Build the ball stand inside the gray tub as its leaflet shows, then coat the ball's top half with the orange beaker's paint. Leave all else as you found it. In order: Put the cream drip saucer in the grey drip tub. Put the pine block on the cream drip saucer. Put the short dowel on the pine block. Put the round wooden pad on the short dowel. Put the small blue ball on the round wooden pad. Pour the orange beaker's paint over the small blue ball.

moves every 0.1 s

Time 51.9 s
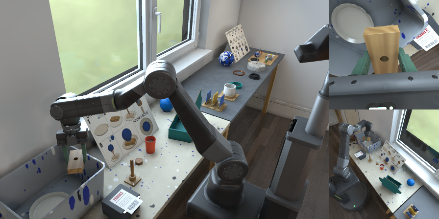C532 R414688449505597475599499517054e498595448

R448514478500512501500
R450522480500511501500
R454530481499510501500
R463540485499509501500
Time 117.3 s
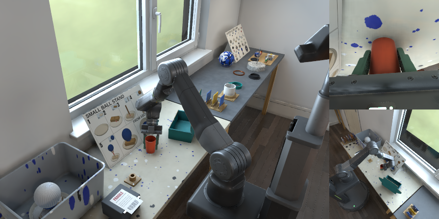C532 R485741536495582443600500491052e510618517

hold
hold
hold
hold
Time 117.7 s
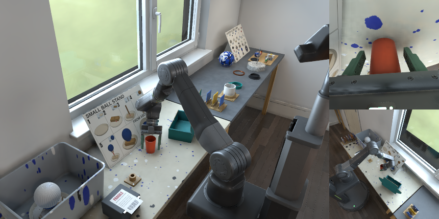C532 R485741536495582443600500491078e510618517

hold
R501489499
R501473499
R500460499
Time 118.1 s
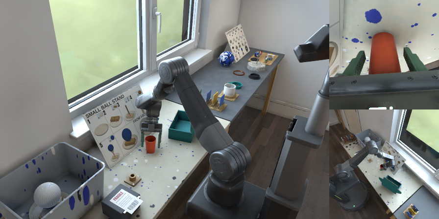C532 R485736536495582443600500491078e512615515

R500452499500500500532
R500448499500500500500
R501448499
R500448498
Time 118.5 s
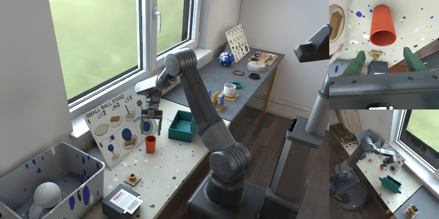C532 R485714536495582443600500491082e518602507

R500448499
R500453499
R501460499
R500474499
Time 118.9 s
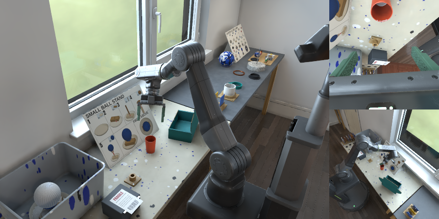C532 R485693536495582443600500491110e524594499

R500490499
R500498499
hold
hold
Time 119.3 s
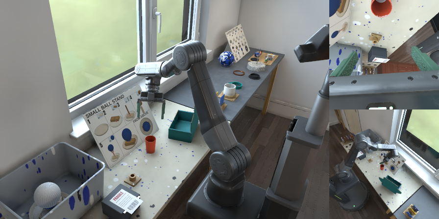C532 R485691536495582443600500491110e525593499

hold
hold
R500500497
hold
